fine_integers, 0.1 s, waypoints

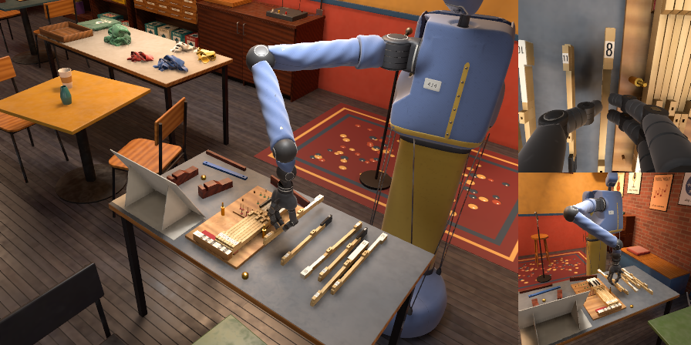R 658 -456 91, 0 0 -100, -22 -97 0, 6, tips 0 -15 176, 15 14 178, -15 14 178. Base. Camera 1999 87 1293, -75 -37 -55, -45 89 2
65799,-45553,9110,31184,-3541,82,623,0,-1455,17578,1517,1412,17751,-1517,1426,17792,0,0,0

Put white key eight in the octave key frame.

65771,-45512,9564,31083,-3425,22,0,0,770,16488,1517,-304,17027,-1517,-453,16992,-2,-7,-6
